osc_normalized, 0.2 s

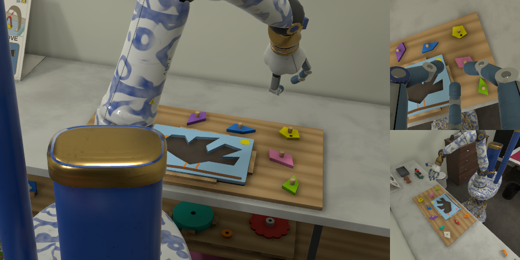R 417 -376 1064, 52 -23 -82, -80 -46 -38, 30, tips 0 -26 146, 19 11 145, -19 11 145. Base. Camera -717 -37 1643, 84 -10 -53, -8 -99 6

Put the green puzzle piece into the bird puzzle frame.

[-0.109, 0.069, -0.171, 0.137, 0.299, -0.002, 0.44, 0.000, 0.000, 0.000, 0.000, 0.000, 0.000, 0.000, 0.000, 0.000, 0.000, 0.000, 0.000]
